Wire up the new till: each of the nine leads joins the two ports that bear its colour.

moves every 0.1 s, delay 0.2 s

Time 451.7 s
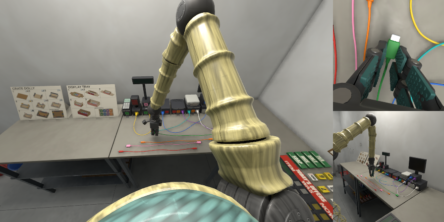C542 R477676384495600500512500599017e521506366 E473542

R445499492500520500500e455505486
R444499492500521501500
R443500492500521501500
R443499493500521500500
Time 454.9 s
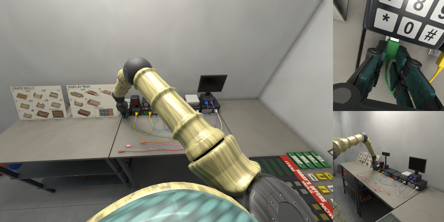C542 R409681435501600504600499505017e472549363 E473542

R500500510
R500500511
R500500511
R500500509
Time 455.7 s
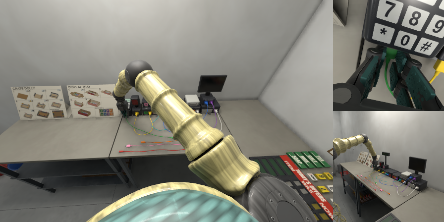C542 R409681438501600503600499505017e473552365 E473542

R501500498
hold
hold
R501500498500500500510
hold
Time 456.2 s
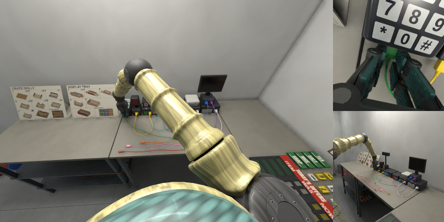C542 R409681437501600505600499505017e472550363 E473542

hold
hold
R500496496
R500490490
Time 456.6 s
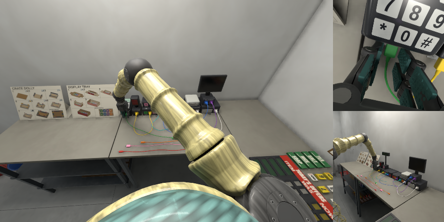C542 R409681437500600505600499505027e472550364 E473542

R501483484
R501478479500501500500
R507481479500505500503
R519490482500511500500e506472492
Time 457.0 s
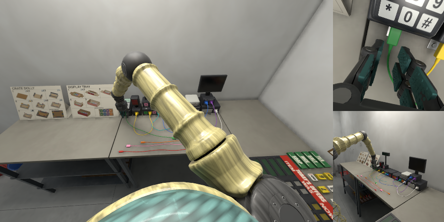C542 R409676432500600505600499505027e472544361 E473542

R533497482499517500506
R544499480499522500500
R550499478499524500505
R552499476500526499500
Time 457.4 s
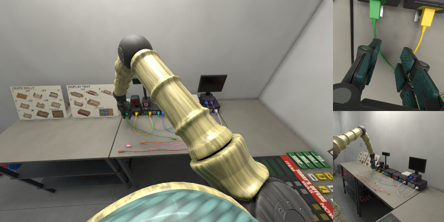C542 R423672422501600505598500480035e475526356 E473542

R553500475500527499504
R554501475499526499500
R554501476499526499505
R554500476499527500500
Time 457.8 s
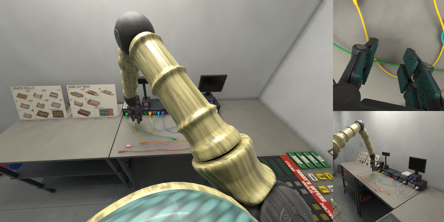C542 R443672413503600504585500448045e477517352 E473542

R553501476499527500505
R553502476500526499500
R553503476500526499504
R554504476499526499500
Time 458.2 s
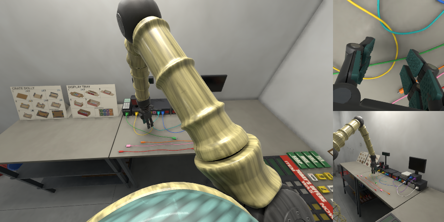C542 R470672400504600502553500415055e483506348 E473542

R554504475499527500500
R554504476500526500500
R551504477500525499500
R544504480499522499500
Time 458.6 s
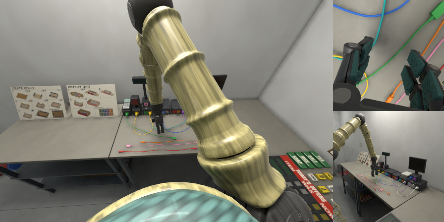C542 R491674391505600501520500402059e490503350 E473542

R535504484499518499500
R525503488500512500500
R515502493500507500500
hold
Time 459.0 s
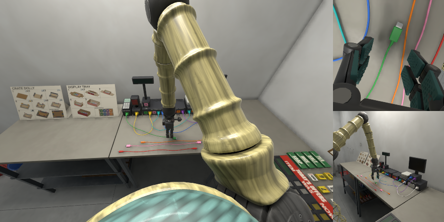C542 R509676383505600499489499401059e500501354 E473542

R500500500
R499500500500500499500
hold
hold
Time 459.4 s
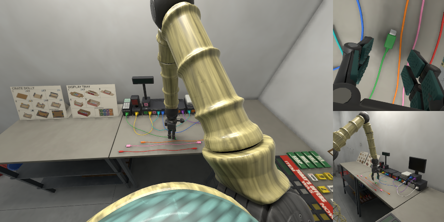C542 R512676381505600498484499401059e503501356 E473542

R500506501500501500467
R501513501
R501519501500502500500
R501521501500503500500
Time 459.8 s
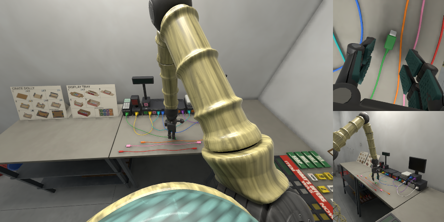C542 R512678382506600498484499401043e503502356 E473542

R500518500
R500513499
R500506499
hold
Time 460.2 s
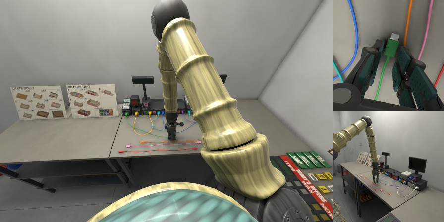C542 R512686382506600498481499402026e503509362 E473542

hold
R500499500500500500474
hold
hold
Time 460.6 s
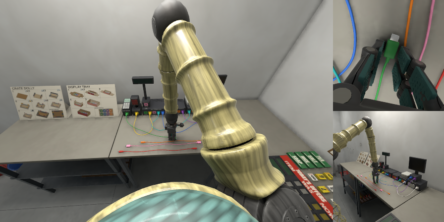C542 R512687382506600498481499402026e503511363 E473542

hold
hold
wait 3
R499491500500499500500
R499482500500497500500
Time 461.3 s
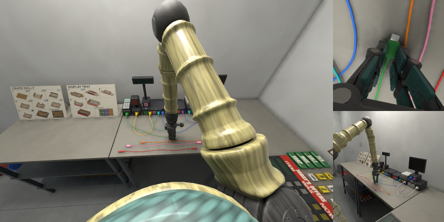C542 R512687382506600498481499402017e503511363 E473542

R500475499500492500500
R499474500500486500500e506477486
R493481505500484500500e501485489
R485491512500484500500e492495492
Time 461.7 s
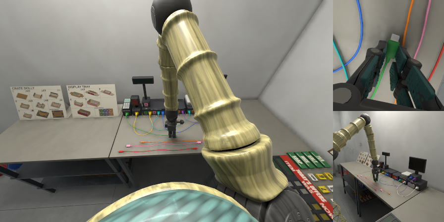C542 R512679382505600499490499400017e504505359 E473542

R474495520500480500500e486501493
R466495524500475500500e485503495
R463494527500472500500e486504497
R462495529500471500500e490506500
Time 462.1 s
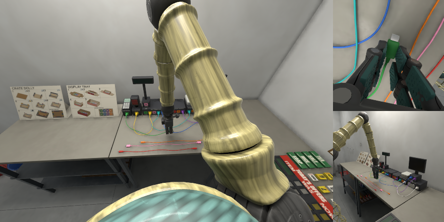C542 R504674389505600500519499402017e501501355 E473542

R460496530500471500500e494507502
R460496530501471500500e496509505
R460497530501470501500e498510507
R461498530500470501500e500513510
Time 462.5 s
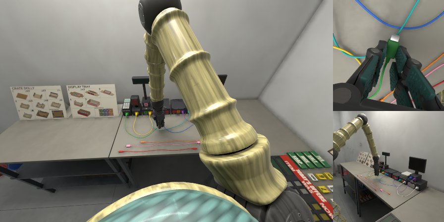C542 R486673401506600502560498420017e496504354 E473542

R461499529500470501500e502515512
R461499530500471501500e503517513
R461501530501471500500e504520515
R463503529501471500500e505522517
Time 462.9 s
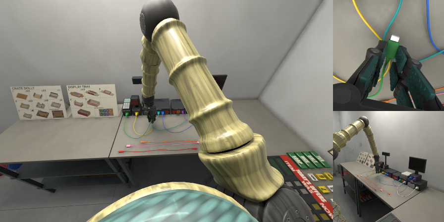C542 R467672417503600503592498460017e495511360 E473542

R471509527500474501500e505525518
R480515524500478501500e507528519
R490517518501486501500e505524515
R497515511501494501500
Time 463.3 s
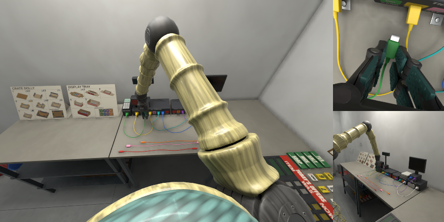C542 R454676429502600504600498500017e498523368 E473542

R500508504
hold
hold
hold
